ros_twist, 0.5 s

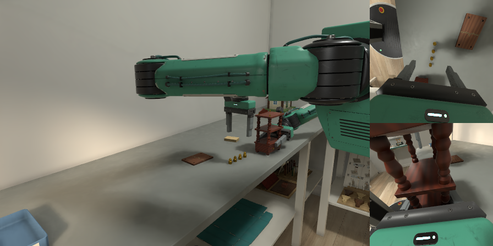R 467 -73 43, -17 95 -27, 98 17 1, 72. L 459 111 123, 0 0 -100, 99 17 0, 82. Base. Camera -189 743 371, 83 -50 -23, -52 -85 -3

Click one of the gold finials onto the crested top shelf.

right_twist: {linear: {x: 0.000, y: 0.001, z: 0.000}, angular: {x: 0.00, y: 0.00, z: 0.00}}
right_gripper: {position: 0.062}
left_twist: {linear: {x: -0.005, y: 0.075, z: -0.141}, angular: {x: 0.00, y: 0.00, z: 0.00}}
left_gripper: {position: 0.082}
cmd_vel: {linear: {x: 0.000, y: 0.000}, angular: {z: 0.000}}
